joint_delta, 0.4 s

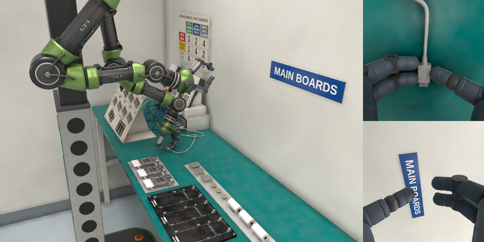R joints 1 -51 142 -2 -30 2, 388 -232 1263, 98 -4 20, -20 1 98, 21, tips 0 -20 129, 12 18 131, -12 19 131. L joints -19 -1 65 24 -96 35, 316 90 801, 0 0 -100, -94 -35 0, 12, tips 0 16 128, 12 -14 130, -12 -13 130. Torso joints 842. Base. Camera -187 -1300 1557, 36 85 -38, 92 -38 0

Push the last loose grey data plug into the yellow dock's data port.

R500500500500500500501t500499500i500500500m500500500 L501468600504438528497t500499500i500501499m500501500 B500500500
